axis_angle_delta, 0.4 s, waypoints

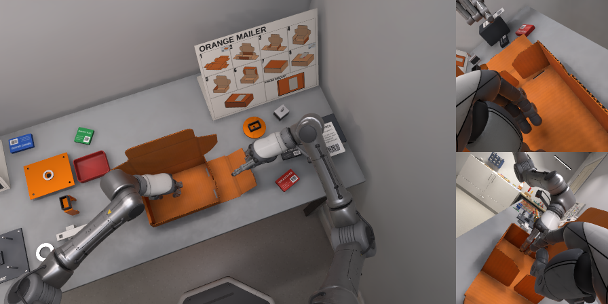R 550 -291 896, 0 42 -91, 1 91 42, 0, tips 27 85 102, 31 119 131, 6 44 69, -11 40 64. L 568 -6 833, 0 0 -100, 1 100 0, 29, tips 15 -28 134, 26 -74 135, 7 -73 135, -11 -44 71. Base. Camera 241 -100 2099, 30 -11 -95, -34 -94 0

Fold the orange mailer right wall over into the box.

right position: -0.1 0.1 0.1; thumb: 0.0 0.0 0.0; index: 0.0 0.0 0.0; middle: 0.0 0.0 0.0; ring: 0.0 0.0 0.0
left position: 0.0 0.2 -0.1; rotation: -0.80 -0.59 0.10 0.1; thumb: 0.0 0.0 0.0; index: 0.0 0.0 0.0; middle: 0.0 0.0 0.0; ring: 0.0 0.0 0.0
base: 0.0 0.0 0.0
